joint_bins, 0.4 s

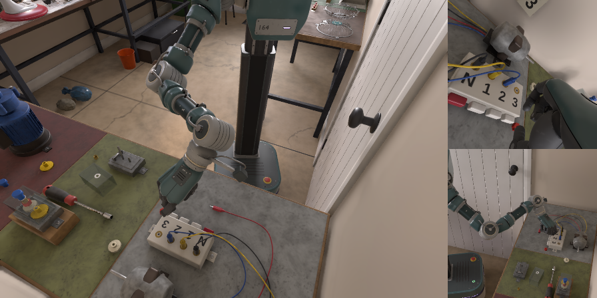R joints 48 31 -45 81 11 -97 61, 639 -268 77, -12 -19 -97, 77 -64 3, 14, tips 17 27 106, 17 68 108, 7 44 74, -10 40 66, -22 39 60. Torso joints 688. Base. Camera 970 -160 655, -67 1 -74, 0 100 2

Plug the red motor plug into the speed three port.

135 107 98 121 116 112 103 38 128 128 128 128 128 128 128 128 128 128 128 128 128 128 128 128 128 128 128
